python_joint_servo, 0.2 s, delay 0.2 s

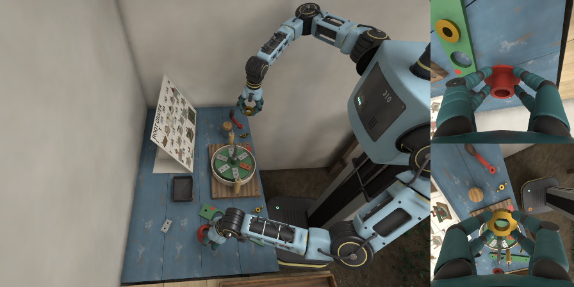R joints 89 58 -106 110 83 -74 -114, 440 -238 222, 0 0 -100, -98 22 0, 29, tips 19 -23 129, 19 23 129, -19 22 130, -19 -23 130. L joints 30 29 -36 66 41 -61 -92, 573 272 56, 30 -10 -95, 30 95 0, 31, tips 19 24 131, 19 -24 131, -19 -26 132, -19 27 131. Torso joints 878. Base. Camera 561 535 959, 2 -61 -79, -100 -6 2
right.servo_j([1.554, 1.011, -1.857, 1.920, 1.455, -1.289, -1.994])
right.gripper.move(0.029)
right.move_thumb(0.019, -0.023, 0.129)
right.move_index(0.019, 0.023, 0.129)
right.move_middle(-0.019, 0.022, 0.130)
right.move_ring(-0.019, -0.023, 0.130)
left.servo_j([0.527, 0.515, -0.634, 1.147, 0.721, -1.073, -1.604])
left.gripper.move(0.031)
left.move_thumb(0.019, 0.024, 0.131)
left.move_index(0.019, -0.024, 0.131)
left.move_middle(-0.019, -0.026, 0.132)
left.move_ring(-0.019, 0.027, 0.131)
torso.move(0.878)
base.move(0.000, 0.000, 0.000)

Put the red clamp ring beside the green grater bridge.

right.servo_j([1.555, 1.012, -1.856, 1.922, 1.455, -1.290, -1.994])
right.gripper.move(0.015)
right.move_thumb(0.018, -0.005, 0.123)
right.move_index(0.020, -0.009, 0.113)
right.move_middle(-0.018, -0.009, 0.115)
right.move_ring(-0.018, 0.010, 0.114)
left.servo_j([0.547, 0.413, -0.661, 0.901, 0.713, -0.905, -1.691])
left.gripper.move(0.052)
left.move_thumb(0.019, 0.036, 0.131)
left.move_index(0.019, -0.036, 0.131)
left.move_middle(-0.019, -0.013, 0.126)
left.move_ring(-0.019, 0.014, 0.126)
